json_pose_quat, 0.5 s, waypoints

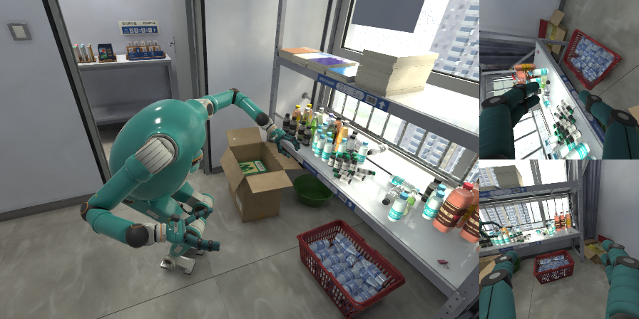R 331 -386 790, 91 41 -7, 40 -91 -8, 126, tips 0 -75 146, 12 74 147, -12 74 147. L 586 257 745, 76 -34 -55, -49 24 -84, 60, tips 0 39 146, 12 -38 147, -12 -38 147. Base. Camera 527 -966 1459, -15 82 -54, 98 20 2
{"right": {"position": [0.331, -0.386, 0.790], "rotation": [0.172, -0.720, -0.123, -0.661], "gripper": 0.126, "thumb": [0.000, -0.075, 0.146], "index": [0.012, 0.074, 0.147], "middle": [-0.012, 0.074, 0.147]}, "left": {"position": [0.586, 0.257, 0.745], "rotation": [0.263, -0.473, 0.743, -0.395], "gripper": 0.060, "thumb": [0.000, 0.039, 0.146], "index": [0.012, -0.038, 0.147], "middle": [-0.012, -0.038, 0.147]}, "base": [0.000, 0.000, 0.000]}

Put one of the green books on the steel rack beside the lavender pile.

{"right": {"rotation": [0.171, -0.721, -0.123, -0.660]}, "left": {"position": [0.585, 0.257, 0.745], "middle": [-0.012, -0.039, 0.147]}, "base": [-0.034, 0.082, 0.005]}
